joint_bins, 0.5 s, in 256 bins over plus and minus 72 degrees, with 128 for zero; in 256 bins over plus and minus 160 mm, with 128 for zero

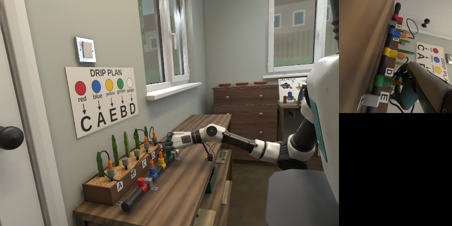R joints 20 35 105 61 -34 -88, 641 -339 72, 89 -22 -40, 32 92 21, 0, tips 11 37 105, 19 58 109, 7 45 63, -10 43 56, -22 42 51. Torso joints 187. Base. Camera 176 447 409, 48 -86 -18, -88 -47 -8

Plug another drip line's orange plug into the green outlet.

128 128 129 127 129 128 41 125 99 145 122 158 144 127 127 136 128 125 136 128 127 133 128 128 128 128
